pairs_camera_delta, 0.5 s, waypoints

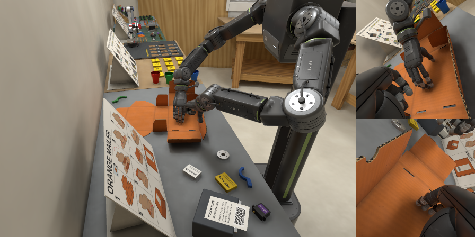R 22 -17 1169, -1 83 56, -9 56 -82, 81, tips 13 -10 103, 18 89 104, 4 90 105, -11 90 102, -24 88 86. L 71 -4 987, -7 76 65, 49 59 -64, 29, tips 13 -11 90, 13 -68 92, 5 -37 62, -8 -34 56, -18 -33 50. Base. Camera 1463, -1 -82 -57

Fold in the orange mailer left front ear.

R: position x=+1 y=+10 z=+6 rotation rx=+2.7 ry=+0.3 rz=-0.9 thumb thumb_x=+0 thumb_y=+0 thumb_z=+0 index index_x=+0 index_y=+0 index_z=+0 middle middle_x=-1 middle_y=+8 middle_z=+0 ring ring_x=+0 ring_y=+0 ring_z=+0 little little_x=+1 little_y=+0 little_z=+0 | L: position x=+58 y=+3 z=-6 rotation rx=+2.2 ry=-19.0 rz=-10.9 grip=+1 thumb thumb_x=+1 thumb_y=+0 thumb_z=+0 index index_x=+0 index_y=+0 index_z=+0 middle middle_x=+0 middle_y=+0 middle_z=+0 ring ring_x=+0 ring_y=+0 ring_z=+0 little little_x=+0 little_y=+0 little_z=+0
